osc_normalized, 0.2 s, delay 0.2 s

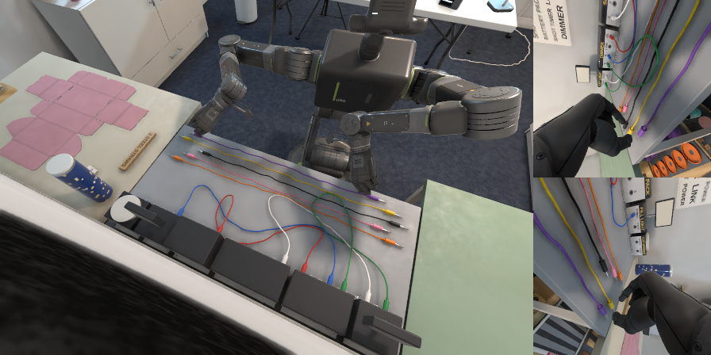R 356 -540 63, -7 -67 -74, 100 -10 0, 11, tips 15 29 124, 15 66 125, 6 44 74, -10 41 65, -22 39 60. L 426 117 63, 8 67 -74, -99 12 0, 11, tips 15 -28 124, 15 -66 125, 7 -43 74, -10 -41 66, -22 -39 59. Base. Camera 870 -75 789, -46 -18 -87, -31 95 -3

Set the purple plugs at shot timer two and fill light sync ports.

[-0.017, -0.058, -0.119, 0.001, 0.002, -0.014, 0.76, 0.000, 0.000, 0.000, 0.000, 0.000, 0.000, 0.000, 0.000, 0.000, 0.000, 0.000, 0.000, 0.000, 0.000, 0.000, 0.003, 0.064, -0.121, 0.002, 0.002, 0.014, 0.78, 0.000, 0.000, 0.000, 0.000, 0.000, 0.000, 0.000, 0.000, 0.000, 0.000, 0.000, 0.000, 0.000, 0.000, 0.000, 0.000, 0.000, 0.000]
